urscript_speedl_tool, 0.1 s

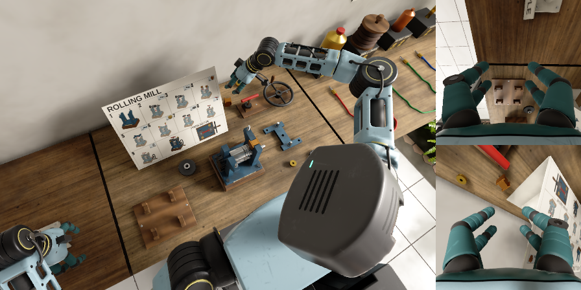R 90 730 594, -39 91 16, -41 -1 -91, 42, tips 18 -29 131, 19 29 131, -19 29 131, -19 -29 131. L -386 714 -5, 0 100 0, -44 0 90, 61, tips 19 39 131, 19 -39 131, -19 -39 131, -19 39 131. Base. Camera 915, 3 91 40, 100 -4 0

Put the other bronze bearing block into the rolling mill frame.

speedl(in_tool([0.006, -0.028, 0.138, -0.46, 0.07, -0.95]), a=5) # right
rq_move(159) # right
set_thumb([0.000, 0.000, 0.000]) # right
set_index([0.000, 0.000, 0.000]) # right
set_middle([0.000, 0.000, 0.000]) # right
set_ring([0.000, 0.000, 0.000]) # right
speedl(in_tool([0.000, 0.000, 0.000, 0.00, 0.00, 0.00]), a=5) # left
rq_move(114) # left
set_thumb([0.000, 0.000, 0.000]) # left
set_index([0.000, 0.000, 0.000]) # left
set_middle([0.000, 0.000, 0.000]) # left
set_ring([0.000, 0.000, 0.000]) # left
set_base([0.000, 0.000, 0.00])
